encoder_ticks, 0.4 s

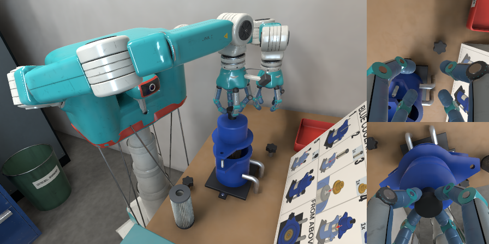R joints 109 10 -75 70 105 -90 -144, 402 104 276, 0 0 -100, -68 -73 0, 27, tips 0 -19 123, 20 0 122, 0 21 123, -20 0 123. L joints 67 67 -52 115 -88 98 126, 416 280 214, -1 0 -100, 42 91 0, 44, tips 0 29 123, 29 0 123, 0 -29 123, -28 0 123. Torso joints 426. Base. Camera 713 -342 596, -64 54 -54, 69 71 -12
3290,2159,1192,2844,3242,1021,404,27,0,-19,123,20,0,122,0,21,123,-20,0,123,2807,2814,1455,3355,1043,3165,3481,44,0,29,123,29,0,123,0,-29,123,-28,0,123,426,0,0,2048

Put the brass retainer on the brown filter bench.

3290,2229,1213,2826,3251,974,422,12,0,4,108,-10,0,102,0,-12,101,12,0,101,2808,2813,1455,3354,1044,3166,3481,44,0,29,124,29,0,124,0,-29,124,-29,0,124,425,0,0,2048
